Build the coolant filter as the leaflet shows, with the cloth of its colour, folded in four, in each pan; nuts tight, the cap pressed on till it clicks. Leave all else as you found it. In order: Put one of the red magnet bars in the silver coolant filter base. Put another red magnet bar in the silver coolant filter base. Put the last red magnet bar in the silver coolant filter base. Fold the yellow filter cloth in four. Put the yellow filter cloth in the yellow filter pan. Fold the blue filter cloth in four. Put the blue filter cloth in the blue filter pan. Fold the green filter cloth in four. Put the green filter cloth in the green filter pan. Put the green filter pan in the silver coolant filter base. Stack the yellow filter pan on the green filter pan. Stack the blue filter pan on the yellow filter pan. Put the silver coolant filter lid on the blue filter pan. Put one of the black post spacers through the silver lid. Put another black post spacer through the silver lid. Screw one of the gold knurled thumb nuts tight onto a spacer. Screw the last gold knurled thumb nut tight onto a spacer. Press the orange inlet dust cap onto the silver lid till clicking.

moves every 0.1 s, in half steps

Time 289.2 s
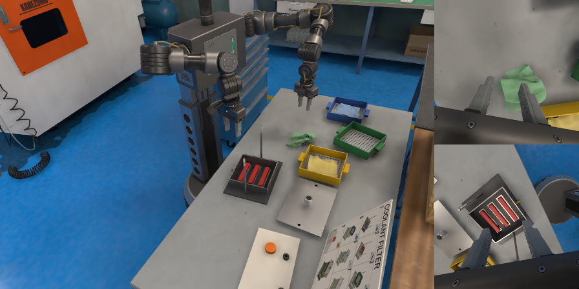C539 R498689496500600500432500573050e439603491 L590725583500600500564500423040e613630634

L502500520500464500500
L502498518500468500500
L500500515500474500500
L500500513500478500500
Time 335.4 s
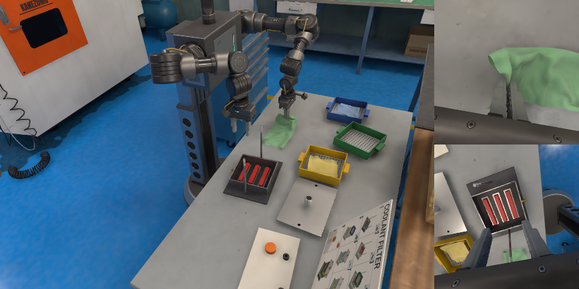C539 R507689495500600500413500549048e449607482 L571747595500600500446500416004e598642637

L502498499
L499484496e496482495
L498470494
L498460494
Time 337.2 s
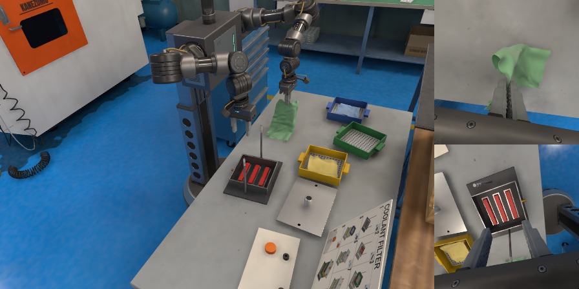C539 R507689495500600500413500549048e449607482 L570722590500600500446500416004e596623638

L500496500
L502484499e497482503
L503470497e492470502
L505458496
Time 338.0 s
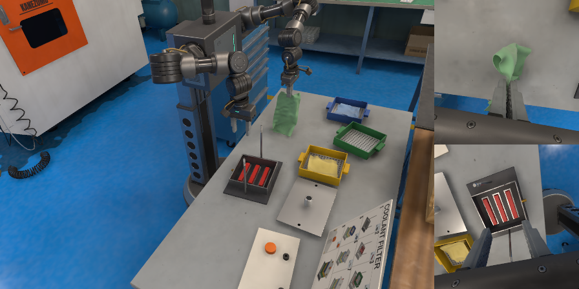C539 R507689495500600500413500549048e449607482 L572708589500600499446500416004e594613640

L510452491
L515452487500502500500
L520456485500508500500
L527462485499516498500
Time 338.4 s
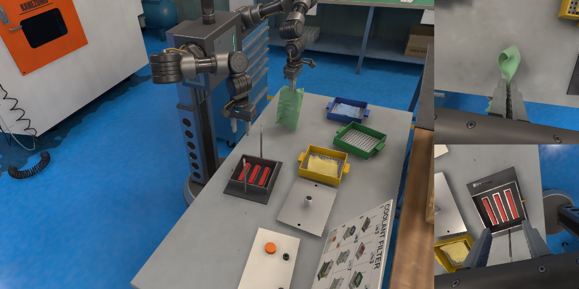C539 R507689495500600500413500549048e449607482 L574699586500600499444500417004e592607641

L529468486497522497500
L529474486496528495500
L530480488496532493500
L530484488496534493500
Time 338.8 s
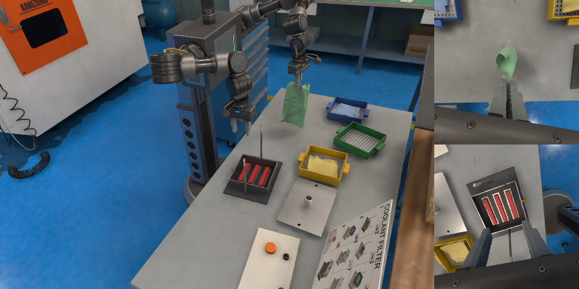C539 R507689495500600500413500549048e449607482 L581693583503600497429500430004e590603643

L532486488496534493500
L534488487496536493500
L536490486496538493500e493486504
L533494485498536492500
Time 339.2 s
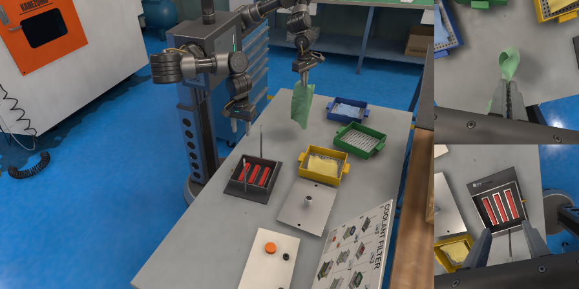C539 R507689495500600500413500549048e449607482 L587691581507600493413502451004e589600644

L533498485497536490500
L532498483497536490500
L535498485497536490500
L533498485498538492500
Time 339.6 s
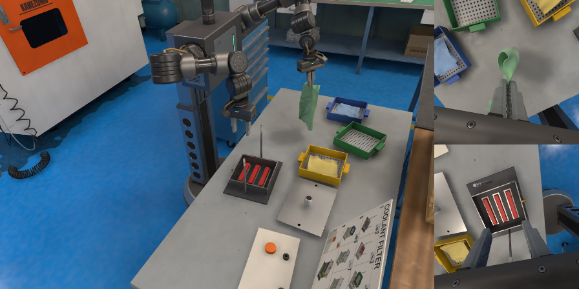C539 R507689495500600500413500549048e449607482 L594690578510599489404507471004e588599643

L533498485499536492500
L533498485499536490500
L531498486499536490500
L531498486499536490500
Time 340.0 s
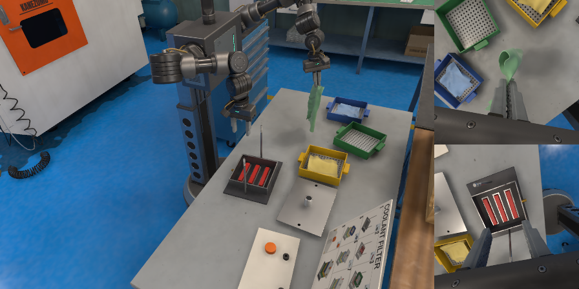C539 R507689495500600500413500549048e449607482 L601690574514598485401514501004e588599643

L531498486501536489500
L531498486500536487500
L531498486500536487500
L531498486501536489500
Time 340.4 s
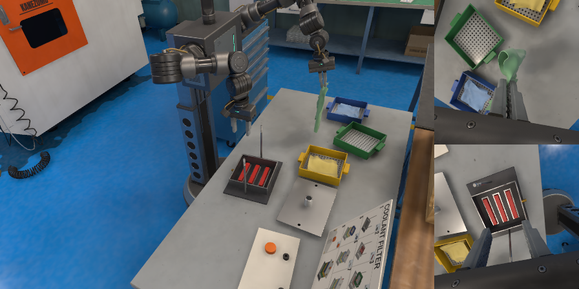C539 R507689495500600500413500549048e449607482 L608689571517597481406522527004e587599642

L532500488503534489500
L527500487502534487500
L525500488500534487500e506508498
L524498488501532489500e506510500
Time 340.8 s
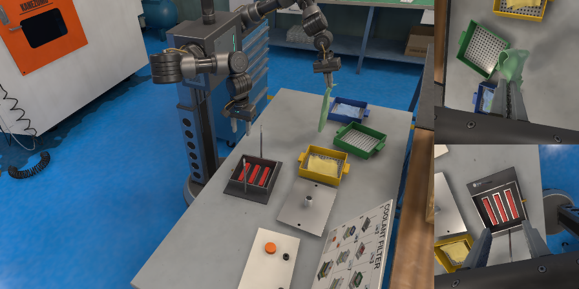C539 R507689495500600500413500549048e449607482 L613689569520596479416528547004e587600641

L522498491501526491500e504508499
L518498492501524491500e506510498
L517498493501520491500e508512499
L513500494502516493500e506510498
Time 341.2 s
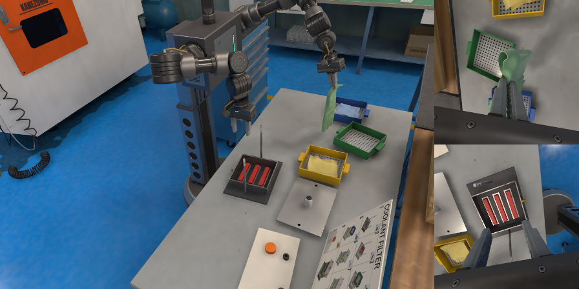C539 R507689495500600500413500549048e449607482 L618689566522594476430533563004e589602641

L511500494501514496500
L508500498501510496500
L504500501501506497500
L502498499
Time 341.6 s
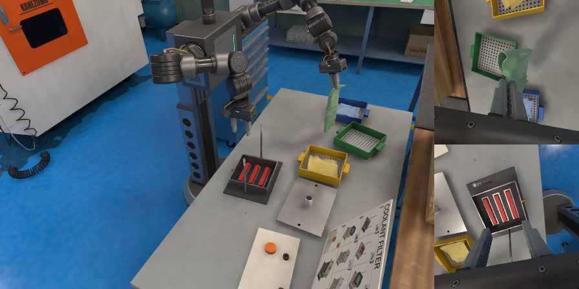C539 R507689495500600500413500549048e449607482 L620689566523594475436534569004e589603640

hold
hold
hold
hold
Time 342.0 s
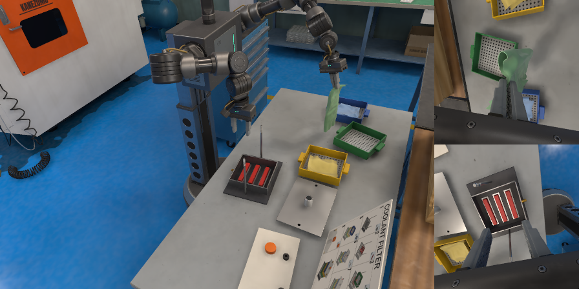C539 R507689495500600500413500549048e449607482 L620689565523594475436534569004e589603640

L501500502
L501500504 B500500499
R496500501 L501500504 B500500497
R494500500 L501500504 B500500495
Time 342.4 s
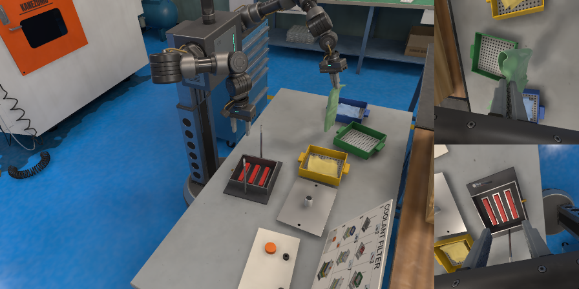C539 R506689495500600500413500549048e448607482 L620689566523594475436534569004e589603640

R493500498500502500500 L502500506 B500500494
R492500496 L502498508 B500500493
R493498498 L504498511500498500500 B500500492
R494498500500502500500 L507500515500496500500 B500500490
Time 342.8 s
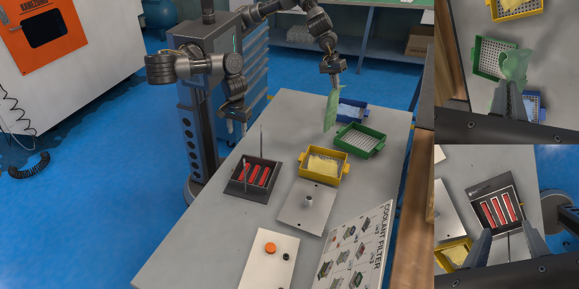C539 R503689494500600500414500551048e444608482 L619689564523594474437534570004e590602639

R494500500 L508500518500496500500 B500500489
R494500500 L509500520500496500500 B500500488
R496500499 L509500522500496500500 B500500487
R496500499 L510500524500496500500 B500500486
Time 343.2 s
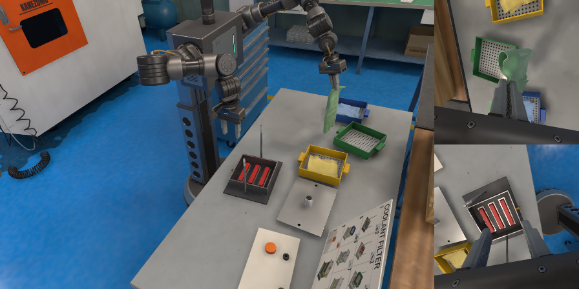C539 R497689492500600500416500554048e437608483 L619689563523594474438534570004e591602638

R496500499500502500500 L513500527500494500500 B500500485
R496498499 L514500529500494500500 B500500484
R494498500 L515500533500494500500 B500500483
R494500500 L515498535500494500500 B500500482
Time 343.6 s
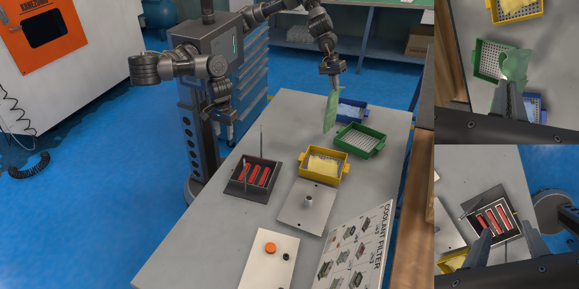C539 R488689491500600500420500559048e429609484 L618689562522594474438534571004e594601637

R494500500 L516498537500494500500 B500500481
R496500499500502500500 L518498536500494500500 B500500480
R496500499 L519500540500492500500 B500500479
R496500499 L520500542502492499500 B500500478
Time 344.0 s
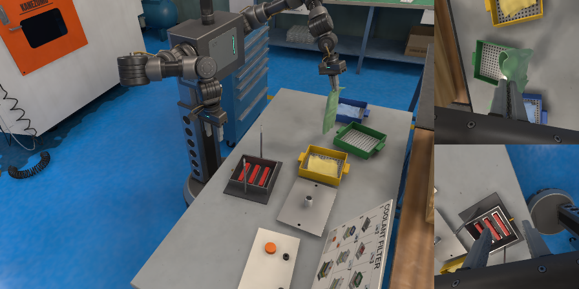C539 R479689490500600500424500565048e419609487 L618689561522594474439534571004e597600636

R496500499 L520500544502492499500 B500500478
R496500501 L521500546500492500500 B500500477
R496500501 L522500548500490500500 B500500476
R496498501500502500500 L522500550500490500500 B500500476
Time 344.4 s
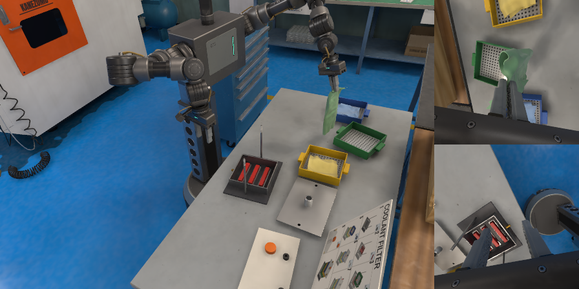C539 R468689489500600500428500570048e409610491 L617689560522594474439534572004e600599635

L524498549500490500500 B500500476
L525500551500490500500 B500500475
R498500501 L523500551500490500500 B500500474
L525500553500490500500e512492542 B500500475
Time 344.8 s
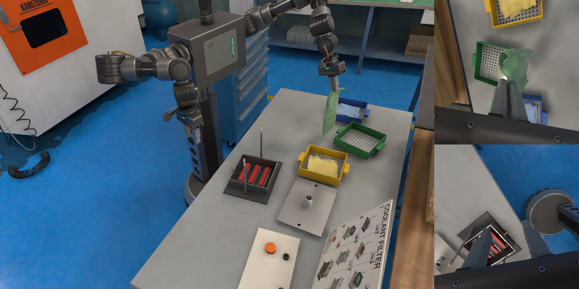C539 R457689490500600500434500575048e398610495 L617689559522594474439534572004e604599634

L525500553500490500500 B500500475
L526500555500490500500 B500500475
L526500555502490499500 B500500474
R498500501 L525498553500490500500 B500500474
